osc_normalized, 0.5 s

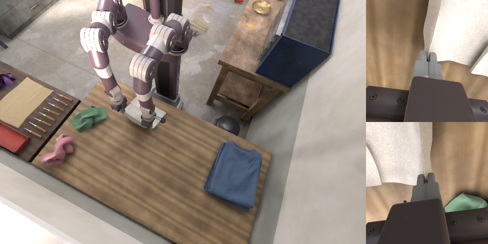R 427 -17 866, 10 0 -100, 100 -2 10, 4. L 442 196 866, 13 0 -99, -99 2 -13, 4. Base. Camera 705 482 1884, -36 -10 -93, -43 90 7

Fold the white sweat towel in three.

[-0.021, -0.032, 0.271, -0.030, -0.112, 0.025, 0.93, -0.009, -0.003, 0.233, 0.003, -0.132, 0.011, 0.95, 0.000, 0.000, 0.000]
